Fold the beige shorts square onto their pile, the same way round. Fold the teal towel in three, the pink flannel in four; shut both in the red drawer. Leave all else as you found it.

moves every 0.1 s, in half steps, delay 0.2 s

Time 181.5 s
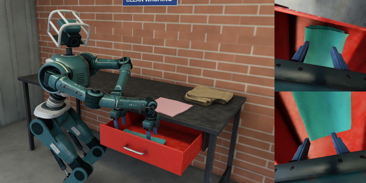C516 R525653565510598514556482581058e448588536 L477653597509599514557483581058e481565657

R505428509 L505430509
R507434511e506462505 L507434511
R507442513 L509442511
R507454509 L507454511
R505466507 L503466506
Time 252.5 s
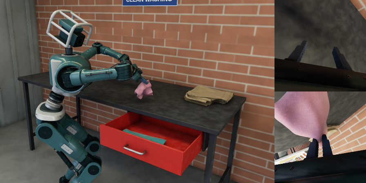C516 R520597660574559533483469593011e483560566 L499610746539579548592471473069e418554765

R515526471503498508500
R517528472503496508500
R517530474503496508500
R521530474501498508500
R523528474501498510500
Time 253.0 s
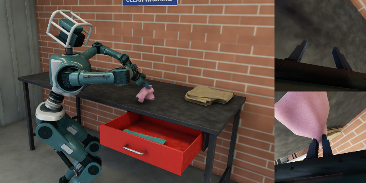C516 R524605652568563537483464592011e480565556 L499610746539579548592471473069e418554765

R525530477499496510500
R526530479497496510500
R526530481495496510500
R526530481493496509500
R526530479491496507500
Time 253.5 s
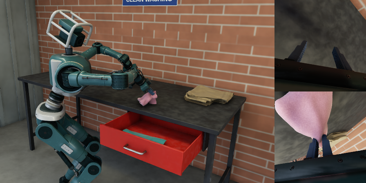C516 R530612645562568539483464592011e479568551 L499610746539579548592471473069e418554765

R528528479491496507500
R530526479491498509500
R532522481489498507500e505492513
R532520483489496507500
R536518484487498507500
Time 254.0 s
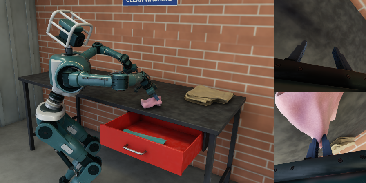C516 R539621639554577534483470594011e479570552 L499610746539579548592471473069e418553765

R536518484487498505500
R536514484487498505500
R534512484490498503500
R534508484490500501500
R534508484488500501500
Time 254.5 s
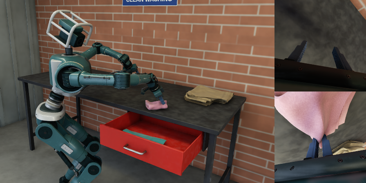C516 R548626635549583527482479596011e481569558 L499610746539579548592471473069e418554765

R532506485488500501500
R532506485490500501500
R532506485490500499500
R530506487490500499500
R528504487490500499500
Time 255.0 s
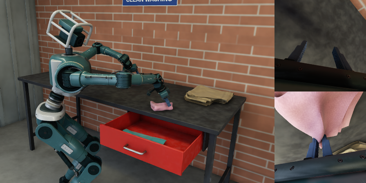C516 R557628630547586519482488598011e483570563 L499610746539579548592471473069e418554765

R526504487492500497500
R521504488492500497500
R513504493
hold
hold
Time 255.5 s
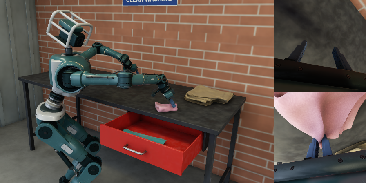C516 R565628627549586513482495598011e484571568 L499610746539579548592471473069e418554765

hold
R502508498494500499500
R502512500492500499510
R500510502494500499507
R500510504496500500516
R499508506
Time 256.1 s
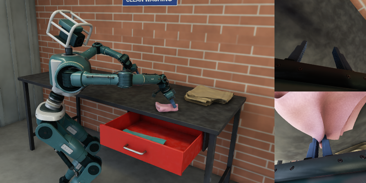C516 R565629627549586510482499598011e485571570 L499610746539579548592471473069e418554765

R497508508500500502525
R497508510
R499506510500500500524
R499502510
R497502510500500500515
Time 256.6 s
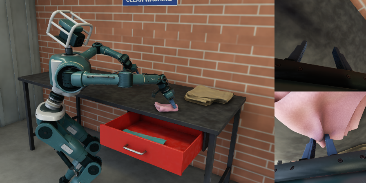C516 R565630628549587509481500598030e485572572 L499610746539579548592471473069e418554765

R497502510
R499502510500500500506
R499502508
R499500506
R500494504
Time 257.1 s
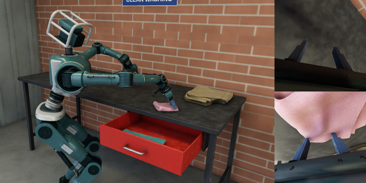C516 R565630631549587509482500598060e485572573 L499610746539579548592471473069e418554765

R500488502
R496480500e500484498
R492470497e497478490
R486460496e496472485
R480456496
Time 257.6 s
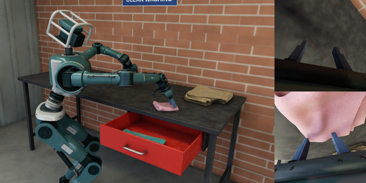C516 R564628632549587509482500598060e485570573 L499610746539579548592471473069e418554765

R472456495
R469456493
R470464495
R476476495
R486488496
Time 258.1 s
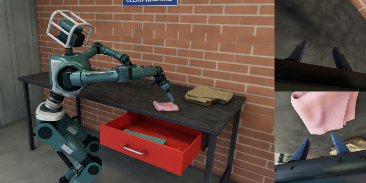C516 R558616630549586509482500598060e483563567 L499610746539579548592471473069e418554765

hold
hold
hold
R498502504502508502500
R496502504502518502500
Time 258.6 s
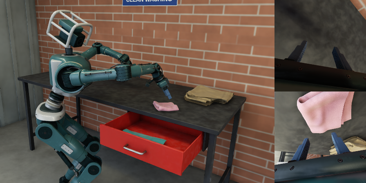C516 R555613630549587509482500598060e482561565 L499610746539579548592471473069e418554765

R494504503502522504500
R492504503502524504497
R489504505502526504500
R489504505502528504500
R489504505504528504500
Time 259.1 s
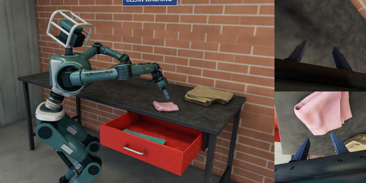C516 R553613631548588502500498600057e483560568 L499610746539579548592471473069e418554765

R489506505504530504497
R489506505504532504500
R487506507502532504500e503496528
R487506507502532504500e501492528
R485506506503534506497
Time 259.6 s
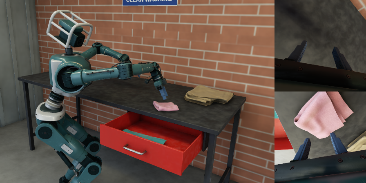C516 R550615632544590493525495597054e484560574 L499610746539579548592471473069e418554765

R485506506503534506500
R485506506504534504500
R487506507504534504500
R485506506503534506496
R485506508503534506500
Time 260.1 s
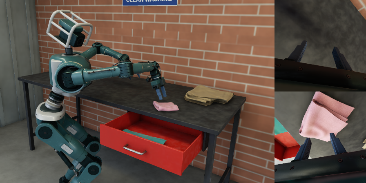C516 R546616634534592482558494582051e484560581 L499610746539579548592471473069e418554765

R485506508504534504500
R485506506504534504500
R487506507503532506500
R487506507503532506500
R487506509502530504500
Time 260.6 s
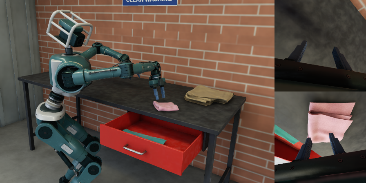C516 R542618636522595476581495559047e485562588 L499610746539579548592471473069e418554765

R487504509502528504500e496500520
R487504507504528504500
R489504505504526504500
R489504507502524504500
R489502507502522502500
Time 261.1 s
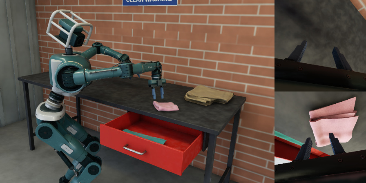C516 R538619638511596474594498533047e484564594 L499610746539579548592471473069e418553765

R491504505502518502500
R496504502502510502500
hold
hold
R500506502500500500497
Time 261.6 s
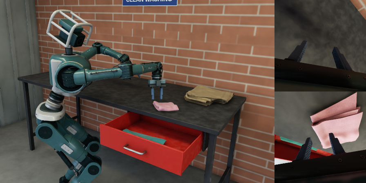C516 R536620639505597475598500518047e484565597 L499610746539579548592471473069e418553765

R500516502
R500522502500500500497
R500522500500500500494
R498524502
R498524502
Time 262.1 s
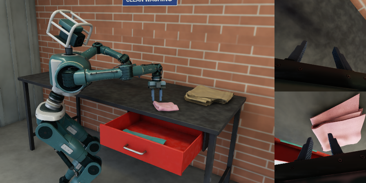C516 R536624639505597475598500518038e484567597 L499610746539579548592471473069e418553765

R500522502
R500518502
hold
R500504500
R500500500500500500492
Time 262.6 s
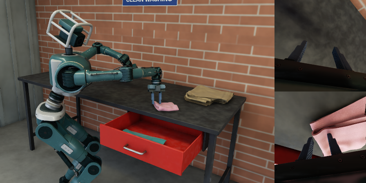C516 R536629640505597475598500518038e484570597 L499610746539579548592471473069e418553765

hold
hold
R500500500
R500500500500500500490
R500500500500500500490
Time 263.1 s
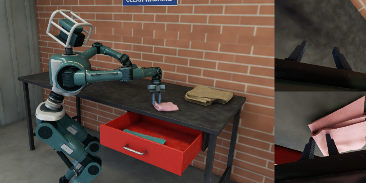C516 R536629640505597475598500518030e484570597 L499610746539579548592471473069e418553765

hold
hold
R500500500500500500492
hold
R498500500
hold
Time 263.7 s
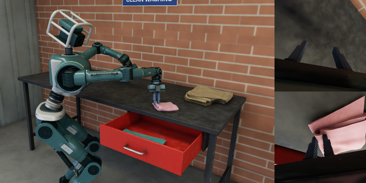C516 R536629640505597475598500518013e484570597 L499610746539579548592471473069e418553765

hold
hold
R500502500500500500496
hold
hold
R500500500
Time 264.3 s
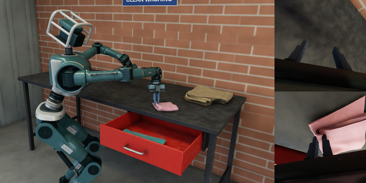C516 R536629640505597475598500518012e484570597 L499610746539579548592471473069e418553765

R500500500500500500495
R500500500500500500495
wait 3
R500500500500500500490
hold
hold
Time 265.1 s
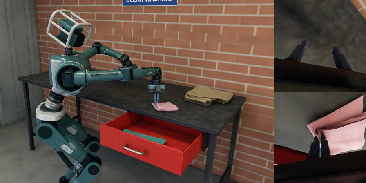C516 R536629640505597475598500518005e484570597 L499610746539579548592471473069e418553765

hold
R498500500
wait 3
R500496500
R500490502
R500488504
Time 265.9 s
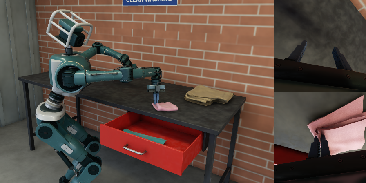C516 R536629640505597475598500518005e484570597 L499610746539579548592471473069e418553765

R497488506
R497490508
R497494512
R496496514
R496498514
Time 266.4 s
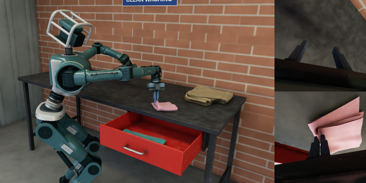C516 R535627641505597475598500518005e484569598 L499610746539579548592471473069e418553765

R496500514
R497504512
R497508508e499498510
R497510506
hold
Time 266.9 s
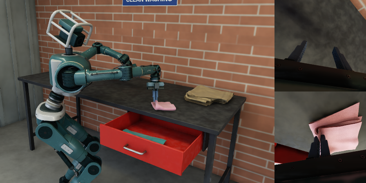C516 R534626645505597475598500518005e483569601 L499610746539579548592471473069e418553765

hold
hold
R496502500500500500510
R492504499500500500521
R490502497
R490500497500500500523
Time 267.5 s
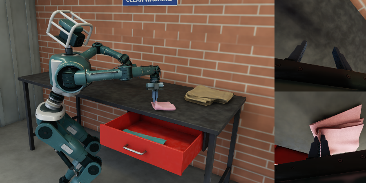C516 R534628645505597475598500518005e483569601 L499610746539579548592471473069e418554765

R490498497
R488496499500500500515
R492490497500500498500
R497484494501500494507
R503478490501500488500
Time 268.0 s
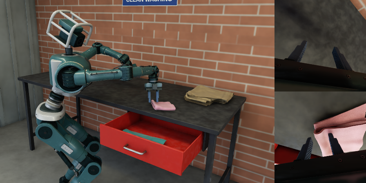C516 R531628645505597475598500518043e484568598 L499610746539579548592471473069e418554765

R509474489504500484500
R516474486504502484500
R518480484504500486500
R518486486501500490500
R513490487501500494500
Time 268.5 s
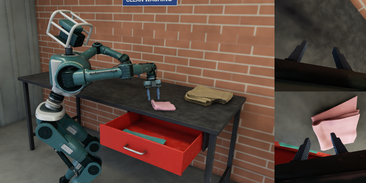C516 R532622642516596477598488518054e485564591 L499610746539579548592471473069e418554765

R507494493500500496500
hold
hold
hold
R500510498500500502500
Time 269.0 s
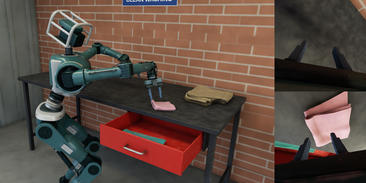C516 R535619639522595478597482518054e485562587 L499610746539579548592471473069e418554765

R500518496
R503524494500500502500
R503526492e500506496
R501528490500500502500
R501526490
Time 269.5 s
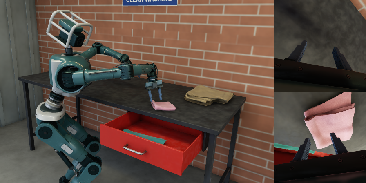C516 R535623638520595477597484518054e485564587 L499610746539579548592471473069e418554765

R501528492500500502500
R501526492
R501524492500500502500
R501518494
R500512496
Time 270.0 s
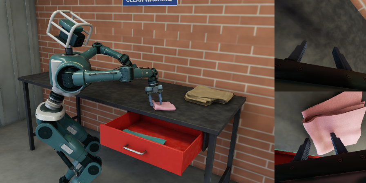C516 R536631636519596477597485518054e485567586 L499610746539579548592471473069e418554765

hold
hold
R504504498500500500494
R508504501500500500487
R508504501500500498500
R506504501500500496490
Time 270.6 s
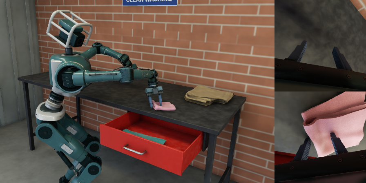C516 R536632636519596478597485518050e485569586 L499610746539579548592471473069e418554765

R508504501500500496490
R506504501500500496492
R508504501501500494500
R508504501501500492494
R508504501501500492500
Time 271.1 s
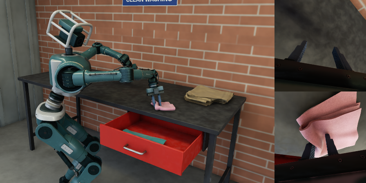C516 R538632636523595478597481518025e485569586 L499610746539579548592471473069e418554765

R506506503501500492494
R506504503501500492500
R506504501503500494492
R506506501502500498492
R504506500500500500500
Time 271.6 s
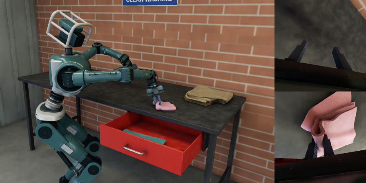C516 R540632636530593479595473518015e485568585 L499610746539579548592471473069e418554765

hold
hold
R502506500500500500495
hold
hold
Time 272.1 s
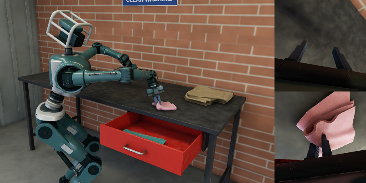C516 R541632636531593479594472517010e485568584 L499610746539579548592471473069e418554765

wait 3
R502498500500500502500
R502492502500500504500
R504486502500500504500
R506480503500500504500
R506478501500500504500
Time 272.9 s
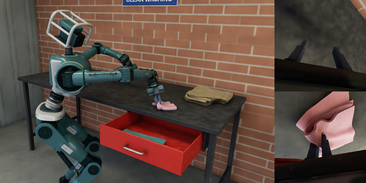C516 R541631636529593479595474517009e485568585 L499610746539579548592471473069e418554765

R506478501500500504500
R506476503500500504500e498484514
R506476503497500506500
R506478501
R506480501500500504500
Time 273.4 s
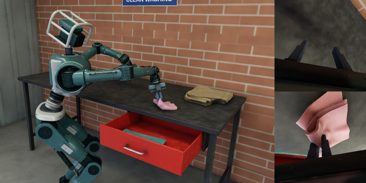C516 R542625637525594479596478518008e485566588 L499610746539579548592471473069e418553765

R504480500500500504500
R504484500500500504500
R502492500
R500498500
hold
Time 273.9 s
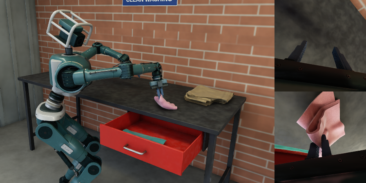C516 R544620637522595478597482518008e485564591 L499610746539579548592471473069e418553765

hold
R500500500
hold
R502496500500500502500
R504490500
R506482501
R508478501500500502500
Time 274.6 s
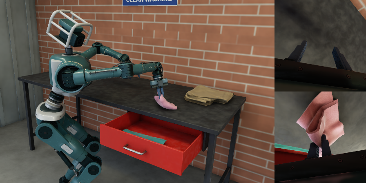C516 R544619637521595478597483518008e485564592 L499610746539579548592471473069e418553765

R510476501
R508476501500500502500
R506474501498500502500
R506472501498500504500
R506472499
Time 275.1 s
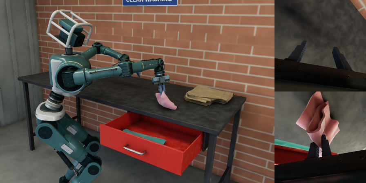C516 R546613637520596478597484518008e484562595 L499610746539579548592471473069e418553765

R504472498
R502472498
R500472498
R500474498
R500474498
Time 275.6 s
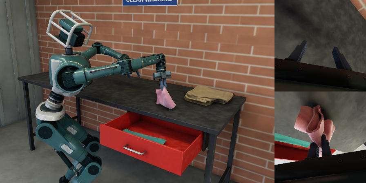C516 R547606637518596477597486518008e483559599 L499610746539579548592471473069e418553765

R500476498
R500480498
R498486498
R498494498
hold
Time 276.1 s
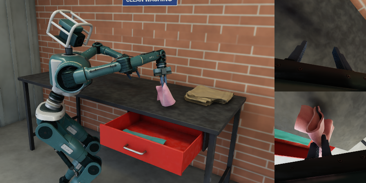C516 R548599636518596477597486518008e482556600 L499610746539579548592471473069e418553765

hold
R500500500
hold
hold
hold
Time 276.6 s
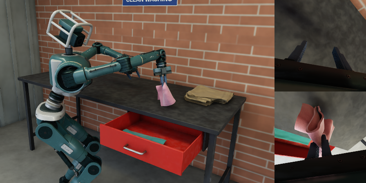C516 R547598636518596477597486518008e482556600 L499610746539579548592471473069e418553765

hold
hold
hold
hold
hold
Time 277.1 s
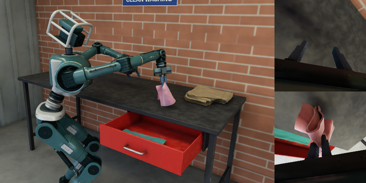C516 R547598636518596477597486518008e482556600 L499610746539579548592471473069e418553765

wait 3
R501498488498496500500
R505494476494494497500
R505492468492492497500e501488472
R506494466492488497500e502484468
R506494464492488497500
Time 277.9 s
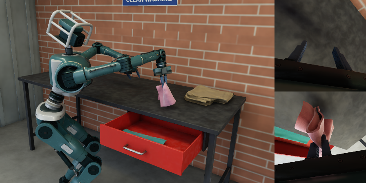C516 R548598634520595475597485521008e482555597 L499610746539579548592471473069e418553765

R506492462492488495500
R507494458490486495500
R507494456489484495500
R507496454489484495500
R507496453491486493500
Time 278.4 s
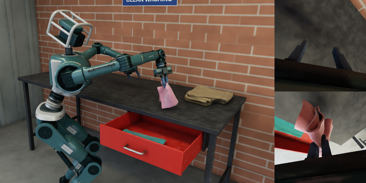C516 R549596624526592471593484532008e482552587 L499610746539579548592471473069e418554765

R508498449493484493500
R508500447493484493500
R508500445495484491500e488490440
R508500443495484491500
R506502442495484493500
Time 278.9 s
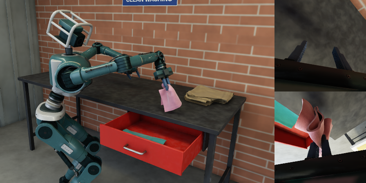C516 R551595610536587467587481547008e481551572 L499610746539579548592471473069e418554765

R506504442495484493500
R508504443497484492500
R506504444497484492500
R506506446495484491500
R507506451495484491500
